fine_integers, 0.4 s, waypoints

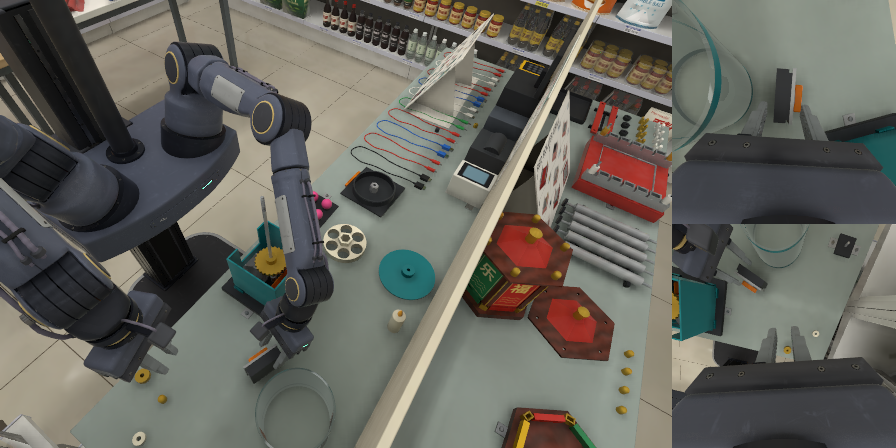R 466 -300 253, 20 6 -98, 33 -94 0, 20. L 554 -158 70, -15 -40 -91, -94 33 1, 48. Base. Camera 760 -321 865, -28 53 -80, 84 54 7
46589,-29988,25265,-30502,-5222,-3189,1993,55389,-15809,6963,15989,-22475,3454,4752,0,0,0

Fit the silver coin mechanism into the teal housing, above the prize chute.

46574,-30098,25266,-30498,-5220,-3188,1993,55354,-15807,5481,16148,-22496,3532,4752,-1,0,0
